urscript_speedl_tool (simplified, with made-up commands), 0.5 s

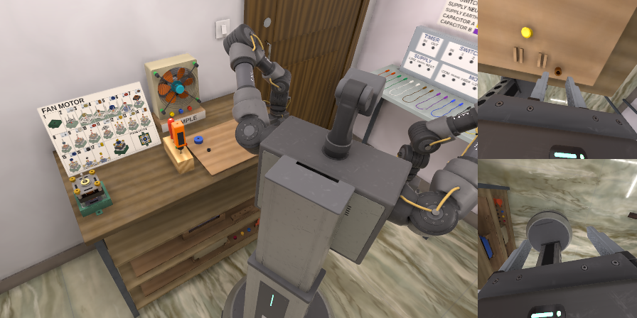R 581 848 727, 0 100 0, 81 0 -58, 110. L 189 877 1130, 0 100 0, 83 0 56, 34. Base. Camera 1762, 2 67 74, 100 -2 0

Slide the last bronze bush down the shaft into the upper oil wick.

right: speedl(in_tool([0.000, 0.000, 0.000, 0.00, 0.00, 0.00]), a=5)
right: rq_move(0)
left: speedl(in_tool([0.000, 0.003, 0.017, 0.00, 0.00, 0.00]), a=5)
left: rq_move(176)
set_base([0.000, 0.000, 0.000])
